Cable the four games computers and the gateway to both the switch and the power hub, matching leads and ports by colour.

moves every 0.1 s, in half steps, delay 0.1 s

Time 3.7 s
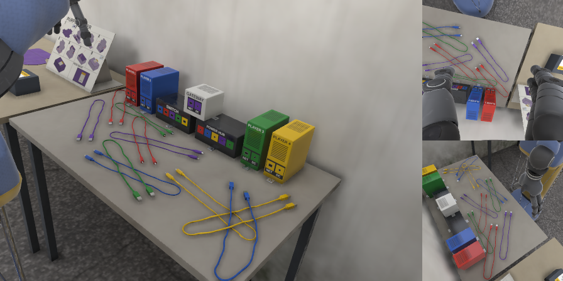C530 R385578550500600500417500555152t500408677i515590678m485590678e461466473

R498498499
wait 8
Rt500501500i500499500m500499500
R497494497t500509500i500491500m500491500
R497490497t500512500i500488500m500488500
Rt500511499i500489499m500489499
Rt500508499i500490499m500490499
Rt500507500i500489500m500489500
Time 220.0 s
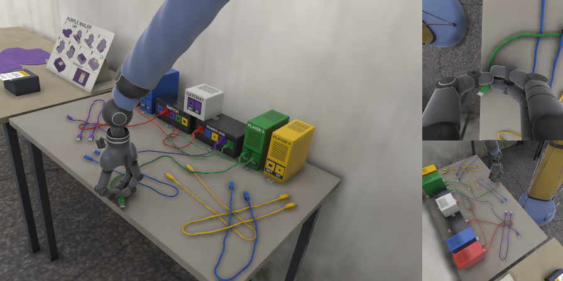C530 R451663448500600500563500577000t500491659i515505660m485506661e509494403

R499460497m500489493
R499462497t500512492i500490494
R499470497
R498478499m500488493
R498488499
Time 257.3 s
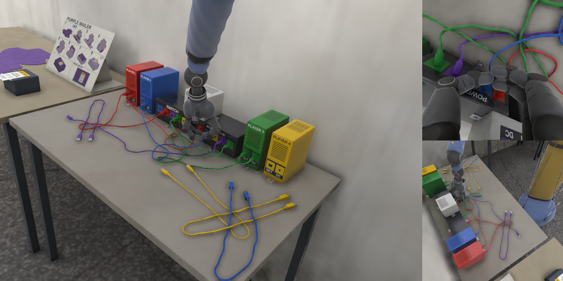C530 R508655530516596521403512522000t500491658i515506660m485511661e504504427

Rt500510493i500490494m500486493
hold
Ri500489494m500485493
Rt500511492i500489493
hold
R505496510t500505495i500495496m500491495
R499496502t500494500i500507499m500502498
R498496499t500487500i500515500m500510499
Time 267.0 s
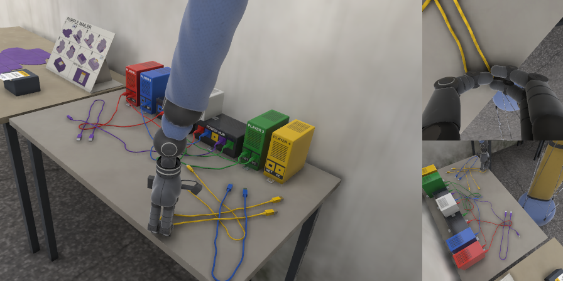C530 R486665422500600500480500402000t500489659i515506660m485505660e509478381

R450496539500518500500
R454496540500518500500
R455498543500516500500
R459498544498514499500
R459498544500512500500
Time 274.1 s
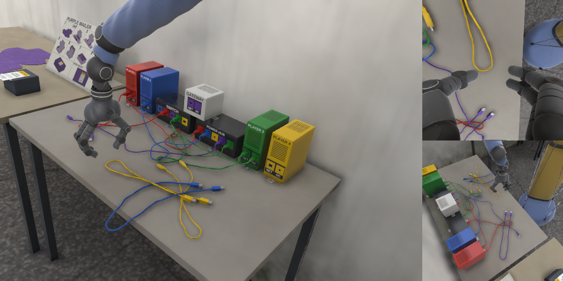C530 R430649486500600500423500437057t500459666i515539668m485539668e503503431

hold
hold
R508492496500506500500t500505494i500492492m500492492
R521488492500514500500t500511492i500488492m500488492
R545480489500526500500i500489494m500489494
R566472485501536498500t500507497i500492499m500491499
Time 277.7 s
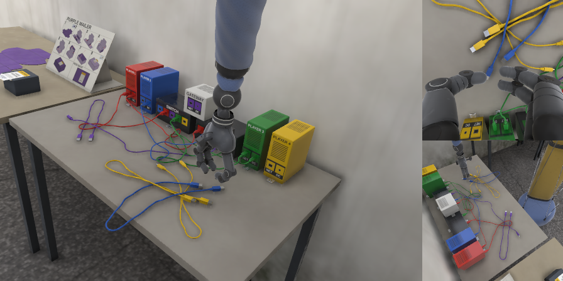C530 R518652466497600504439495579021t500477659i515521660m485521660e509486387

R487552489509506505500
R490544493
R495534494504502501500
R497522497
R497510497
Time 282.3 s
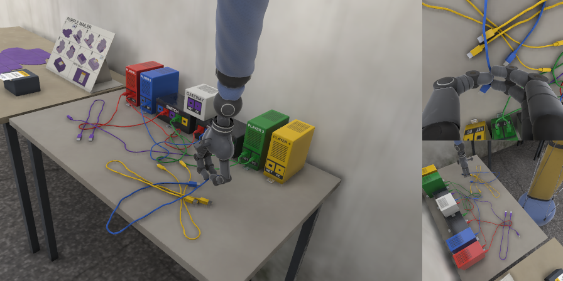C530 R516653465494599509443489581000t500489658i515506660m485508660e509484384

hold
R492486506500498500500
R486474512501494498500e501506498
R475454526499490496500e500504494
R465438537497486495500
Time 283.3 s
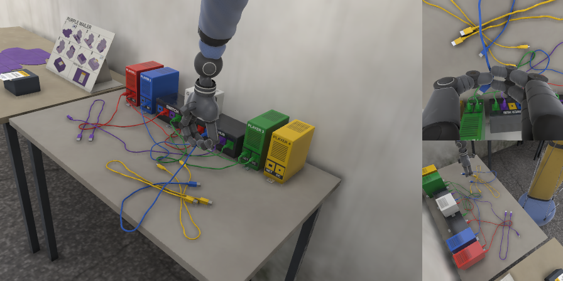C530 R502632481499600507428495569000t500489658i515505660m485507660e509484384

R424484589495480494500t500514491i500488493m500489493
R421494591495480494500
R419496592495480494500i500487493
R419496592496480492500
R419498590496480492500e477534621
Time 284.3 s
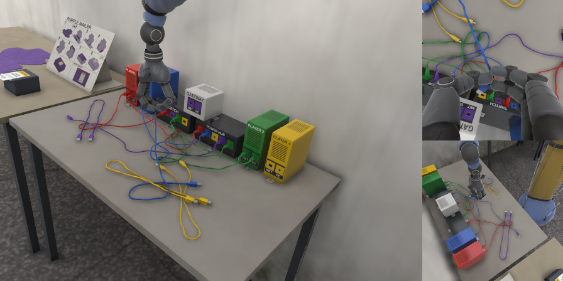C530 R463629529509600500408508539000t500489659i515505660m485506660e501498438

R429528580494480494500e441528616
R435548574495480494500e436532610
R441562567495480494500
R452570558495482494500
R465568552497486497500
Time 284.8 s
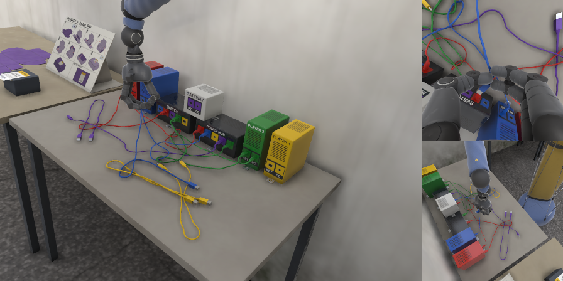C530 R447641550513599496403514521000t500489659i515505660m485506660e486506467

R482556543499490497500
R497540530501494498500
R504522520
R505512510
hold
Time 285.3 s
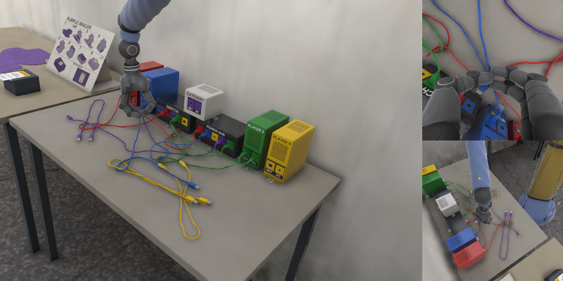C530 R444653559515599495402516515000t500489659i515505660m485506660e475514479

hold
R498496499
hold
hold
hold
hold
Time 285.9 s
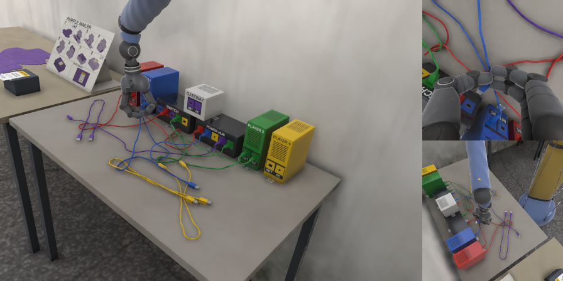C530 R445654560515599495402516515000t500489659i515505660m485506660e475515480

hold
R505496504502496501500
R515496513505494504500
R528496525506492508500
R534496532508490509500e506496494
R532498531508490507500
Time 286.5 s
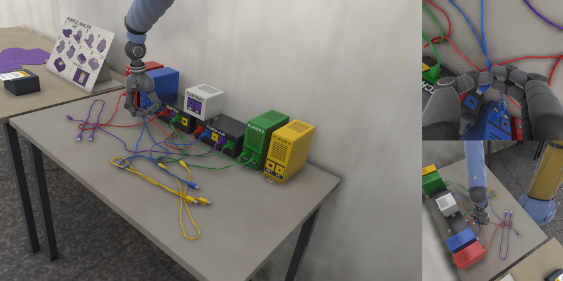C530 R449654564512599499401512510000t500489659i515505660m485506660e476515478

R523498526506494506500
R515498517505498504500
R509498511505500504500
R506498506506500502500
R505498506506500502500
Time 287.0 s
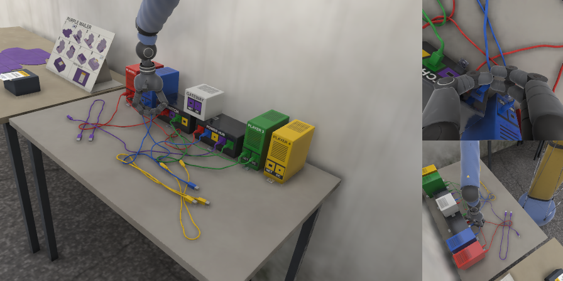C530 R454655569507600504401507507000t500489659i515505660m485506660e477514476

R505498506508500500500
R506498506509500497500
R506498506510500495500m500488493
R506498508508500496500
hold
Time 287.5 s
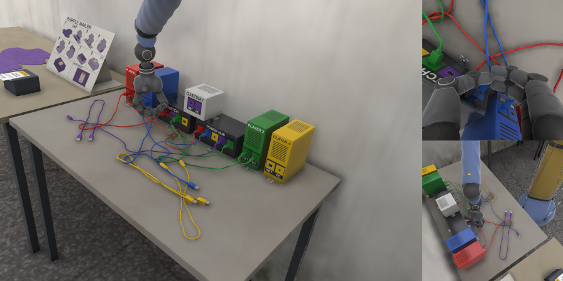C530 R454655570509599510401509507000t500490658i515506660m485507660e480514473

Rt500514491
R508496507
hold
R506496506t500514490i500486492
R505496504m500487492
R500496500
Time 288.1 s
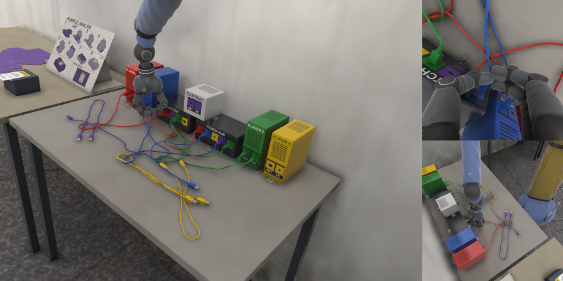C530 R454655570510599511401509507000t500491659i515507660m485507661e480514473

R496496492
R488496484t500513491i500486493m500488493
R479496474497500503500t500511492i500488494m500490494
R472494468495500503500t500509494i500490495m500492495
R468492467492500504500t500507495i500492496m500494496
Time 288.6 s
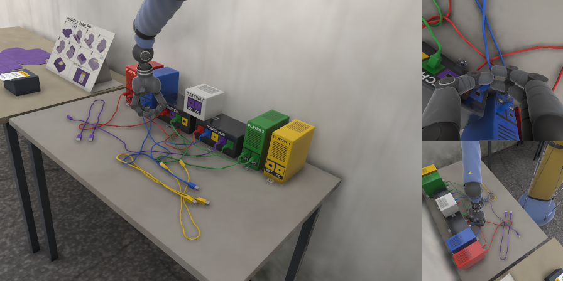C530 R453655567509599511401508508000t500490659i515506661m485507661e481514471

R471494466492500504500t500505496i500494497m500495497
R475496471494500505500t500503498i500495498m500497498
R483498480
R491496489497500501500
Rt500505497m500496498
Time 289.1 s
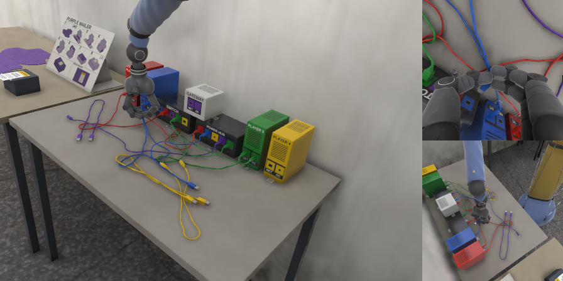C530 R446655560506600506400506507000t500489659i515505661m485507661e482514470

Ri500495497
Rt500506496m500495497
Ri500494497
Rt500507496m500494497
Ri500493496
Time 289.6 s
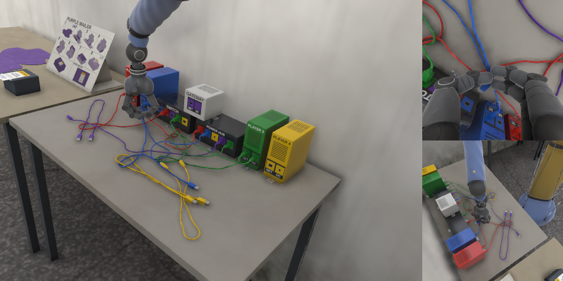C530 R446655560506600505400505507000t500489659i515505661m485507661e482514470

Rt500508495m500494496
hold
R505496506501502496500
R510496514502502492500
R519496527505504489500e485500522
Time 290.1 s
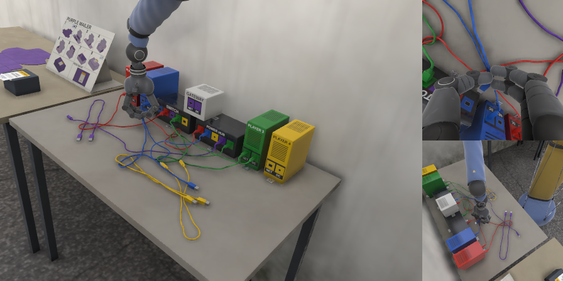C530 R446655560507600506400506508000t500489659i515505661m485507661e482514471

R525496535507506490500
R525494533507504492500
R521496526
R514498515504500499500
R507498511
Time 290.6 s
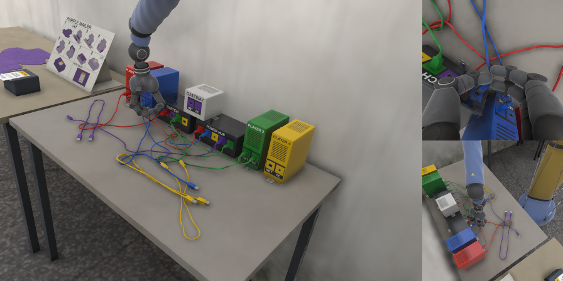C530 R453654568514599509401513511000t500489659i515505661m485507661e479514474

R506498506504502501500
R502498507506500502500
R503498505508500500500
R505496506509500497500t500509495i500492496m500493496
R505498506508500494500t500510494i500491495m500492496
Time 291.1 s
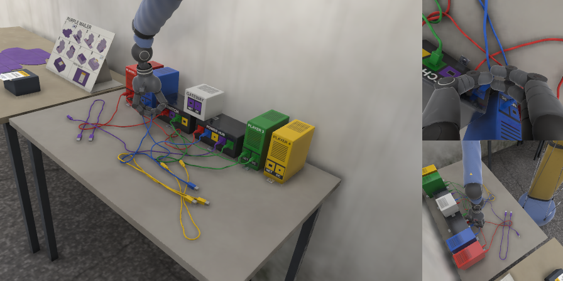C530 R454655571513598513401511512000t500489659i515505661m485507661e480514473

R503498503508500496500t500511492i500490494m500490494
Rt500513491i500488493m500489493
Rt500514490i500487492m500488492
Rt500515489i500486491m500487491
R501498503
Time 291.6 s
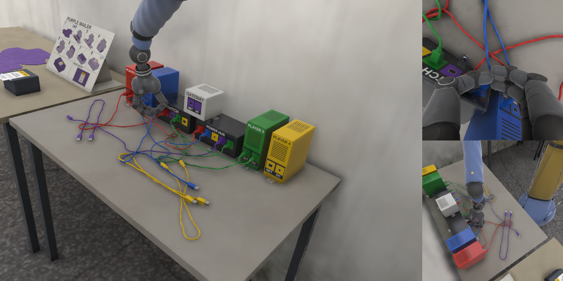C530 R455655571516597518402514513000t500490659i515505661m485507661e481514471

Rt500516488i500485491m500486491
R503498503501500498500t500517488
R505498504m500485491
R508498507503500497500i500484490m500485490
R512498510t500518487m500484490
R513498512503500499500i500483489
R514498515t500519486m500483489
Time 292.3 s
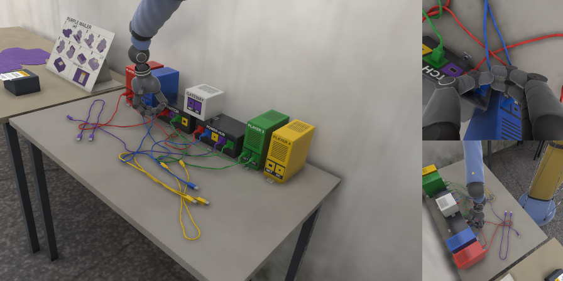C530 R455655572518597519402516513000t500490659i515506661m485507661e481514472

R516498516i500482489
R519498521
R519498521
R520500523
hold
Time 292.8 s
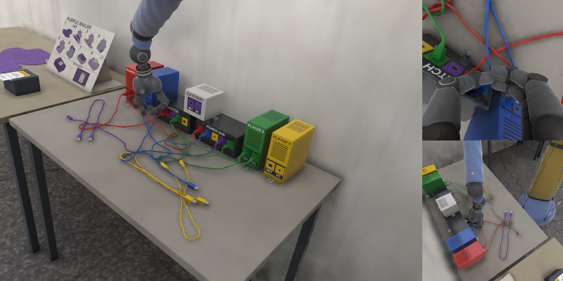C530 R456654573518597519402516512000t500491659i515507661m485509661e481515472

hold
hold
R509498511t500515488i500484490m500484490
R501498503t500503495i500496495m500495495
R498496499t500491498i500510498m500508498
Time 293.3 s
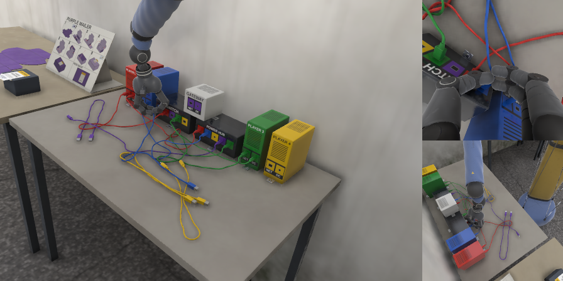C530 R456655573518596520402516512000t500492659i515507661m485509661e481515472

R497496497t500485501i500515500m500513500
R495492496t500483503i500516501m500514501
R498488493t500483504m500508501
R499490491t500488502i500503500
R496494492t500492501
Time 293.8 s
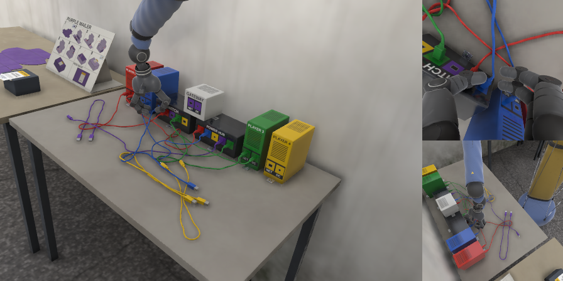C530 R456654572518596520402516513024t500476659i515523660m485522660e481514471

R497496495i500499500m500499500
Rt500498501i500499500
Rt500500501
Rt500502501
Rt500503501
Rt500503500
Rt500503500
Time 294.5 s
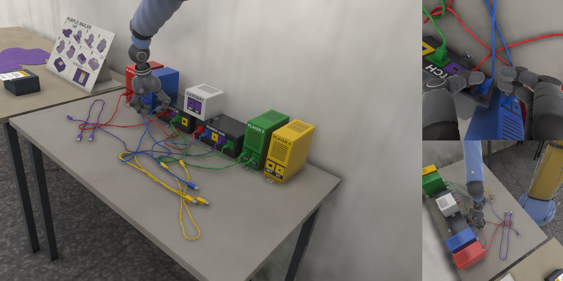C530 R456653572518596519402516513025t500474659i515522660m485521660e482514470

R497492497
R494486494t500502500
R488474486497500501500e502488501
R482464476497500503500
R480456462494506506500
R486456443490512512500
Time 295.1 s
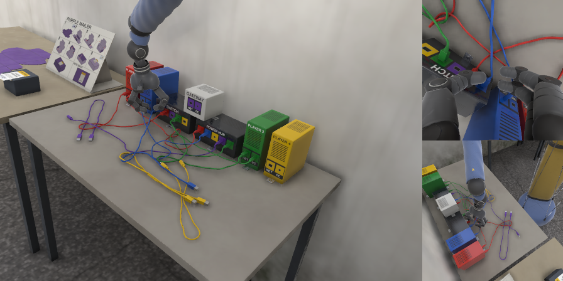C530 R454649569517597519402515513023t500477659i515522660m485521660e483511469

R500462427491524514500
R519472412494536513500
R537484403498546512500
R549492398499552510500e543482421
R556494396499556510500
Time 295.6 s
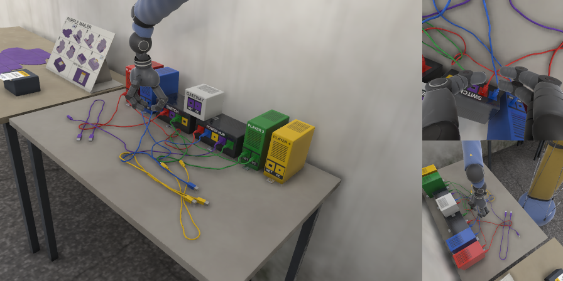C530 R456642550510599511407505536022t500477659i515522660m485521660e493507455

R554494400500556508500
R557496398500556508500
R557498398500556508500
R557496398500554508500
R558498396498554506500
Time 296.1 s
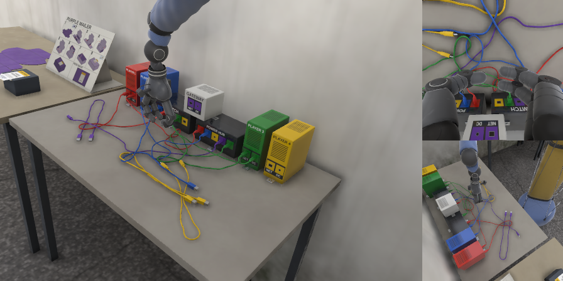C530 R470642524507600507436499576022t500477659i515522660m485521660e503501431

R556496396498556506500
R555496398498556506500
R555498398498554506500
R557500398498556506500
R554504400498556506500
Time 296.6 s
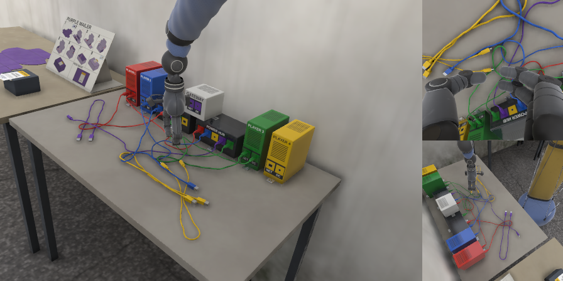C530 R485642497504600504480497598022t500477659i515522660m485521660e508493409

R554510402496554505500
R549514411497550503500
R542514421497542503500
R528510444499530502500
R518506464499520502500e502500480
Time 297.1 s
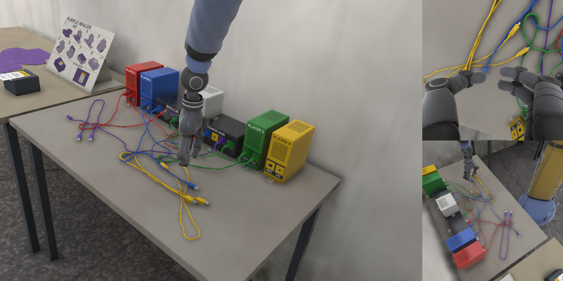C530 R499645474501600500526499597022t500477659i515522660m485521660e509485393

R507500483
R502498494
hold
hold
hold
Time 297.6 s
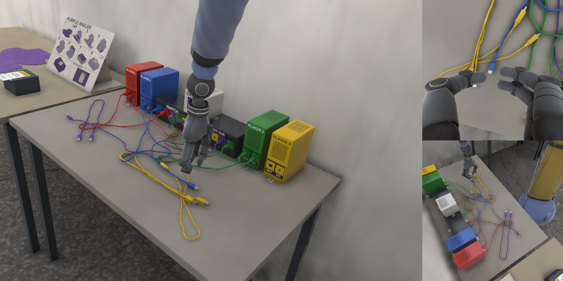C530 R501647469500600500535500594022t500477659i515522660m485521660e509484390

R494504500
R489516501
R484532505501498498500
R481546509501496498500
R479552508500496500500
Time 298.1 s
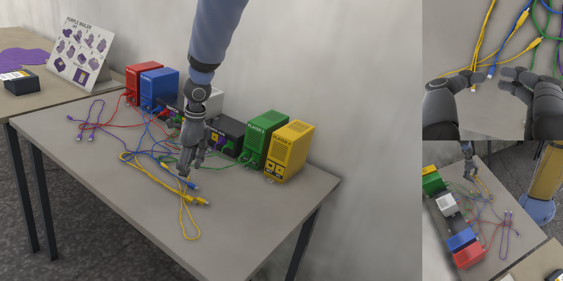C530 R499652470500600500534500594022t500477659i515522660m485521660e509486393

R482552505500496500500
R487544502
R494534500
R497522497
R499510497
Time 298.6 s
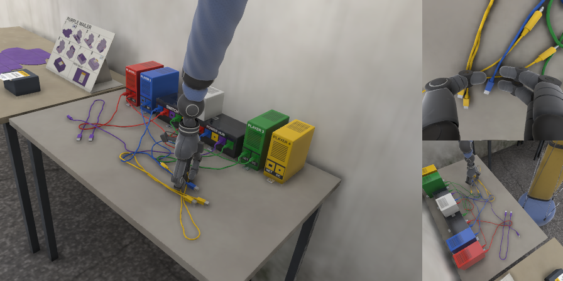C530 R496664472500600500532500595022t500477659i515522660m485521660e509493402

R499502497
hold
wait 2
R498496499t500505500i500496501m500495500
hold
R498496499i500495500m500495500
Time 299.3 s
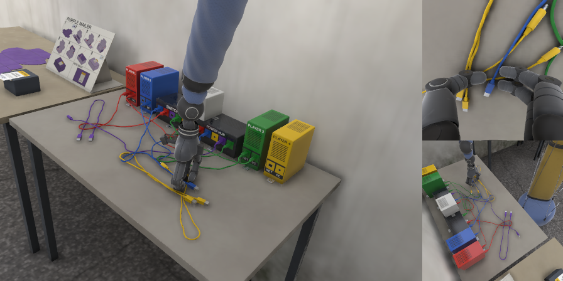C530 R496665471500600500532500595021t500478659i515521660m485520660e509494403

R498496499t500504500i500494500m500495500
Ri500494500m500495500
Rt500504500i500495500m500495500
Rt500504500i500494500m500495500
Rt500504500i500494500m500495500
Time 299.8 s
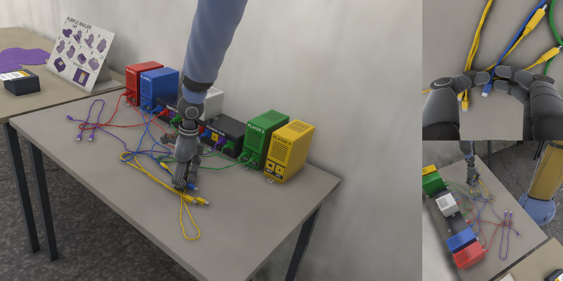C530 R496665472500600500532500595006t500484659i515513661m485512660e509494403

Rt500505499i500494499m500495500
Rt500500499i500494499m500498500
Ri500494499m500500499
Rt500504497i500497498m500497498
Rt500511494i500494496m500492496
